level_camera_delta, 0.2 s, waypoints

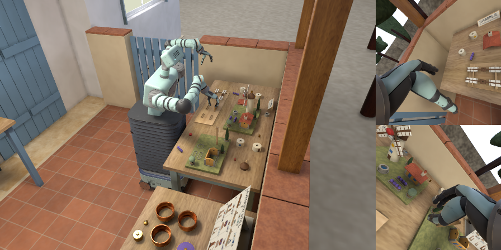R 133 1001 1541, 1 100 -1, 92 -1 -39, 25, tips 12 20 105, 20 58 105, 5 58 106. L 120 929 2098, 0 100 0, -88 0 -47, 81, tips 13 10 103, 18 -89 104, 3 -90 105. Base. Camera 1231, -3 60 80, 100 4 0

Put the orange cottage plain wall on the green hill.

R509504552501499500501t500499500i500501500m500501500 L500500500500500500500
